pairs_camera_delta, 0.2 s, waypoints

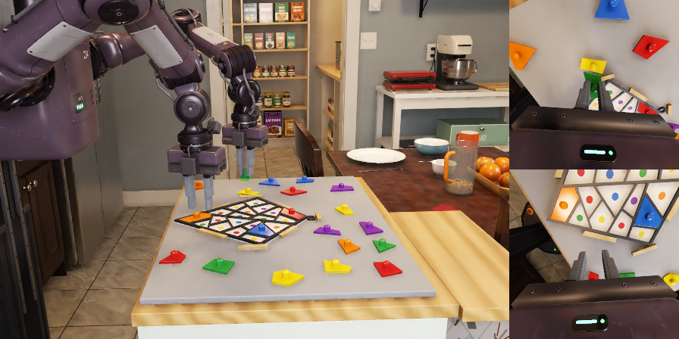R -114 71 1016, 4 95 32, 95 6 -29, 27. L -23 4 1265, 2 96 28, 92 9 -38, 13. Base. Camera 443, -2 -96 -28

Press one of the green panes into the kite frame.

R: position x=+10 y=+11 z=-47 rotation rx=+1.4 ry=+6.9 rz=+1.7 | L: position x=+13 y=+14 z=-51 rotation rx=-0.6 ry=-23.0 rz=-6.7 grip=-13 | base forward=+0 left=+0 turn_left=+0.0
